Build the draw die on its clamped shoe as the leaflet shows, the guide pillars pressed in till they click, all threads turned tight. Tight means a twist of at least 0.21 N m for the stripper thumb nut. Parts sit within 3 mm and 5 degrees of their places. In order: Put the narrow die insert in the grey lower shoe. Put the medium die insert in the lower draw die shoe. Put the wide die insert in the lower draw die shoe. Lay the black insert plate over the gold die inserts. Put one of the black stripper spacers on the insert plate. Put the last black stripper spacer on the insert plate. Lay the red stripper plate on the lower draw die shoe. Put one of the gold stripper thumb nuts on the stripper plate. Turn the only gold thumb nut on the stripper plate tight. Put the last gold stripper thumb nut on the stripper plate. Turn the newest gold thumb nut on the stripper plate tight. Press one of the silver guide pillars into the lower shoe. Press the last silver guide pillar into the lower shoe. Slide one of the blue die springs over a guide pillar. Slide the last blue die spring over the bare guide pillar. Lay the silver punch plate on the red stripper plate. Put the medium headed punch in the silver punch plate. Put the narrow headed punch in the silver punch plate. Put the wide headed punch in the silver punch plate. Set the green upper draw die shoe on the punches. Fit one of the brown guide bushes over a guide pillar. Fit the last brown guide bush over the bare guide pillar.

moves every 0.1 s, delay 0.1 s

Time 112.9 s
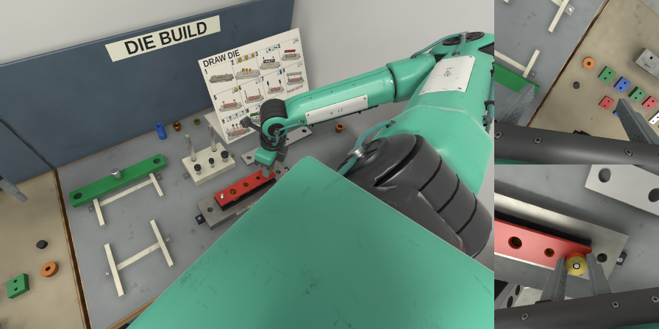C552 R518655362500600501565500576027e604564358 L378611301500600500444500417110e359571210 E453553

R500499498500554500500
R500499498500554500500e497499503
R500499498500546500500
R500499499500489500500
hold
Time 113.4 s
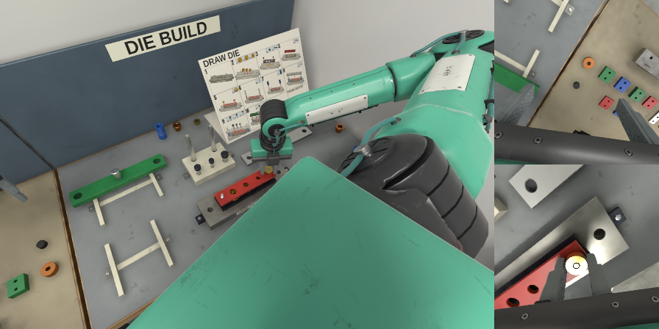C552 R518655362500600501600500504028e604564359 L378611301500600500444500417110e359571210 E453553

hold
hold
hold
R500499499500508500500
R500499499500515500500
